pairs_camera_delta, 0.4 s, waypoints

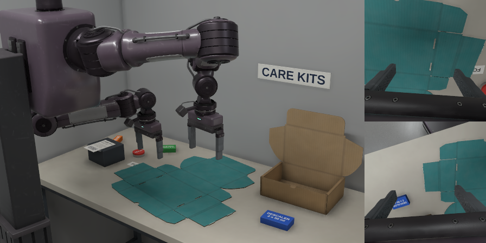R 72 87 1456, 2 94 33, -64 -24 73, 110. L -122 110 1778, 6 92 38, -67 -24 71, 110. Base. Camera 832, -3 -94 -33

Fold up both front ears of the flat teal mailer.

R: position x=-2 y=-1 z=+0 rotation rx=+0.0 ry=+0.0 rz=-0.2 | L: position x=-95 y=+38 z=+43 rotation rx=+10.0 ry=+2.3 rz=-13.5 | base forward=+0 left=+0 turn_left=+0.0
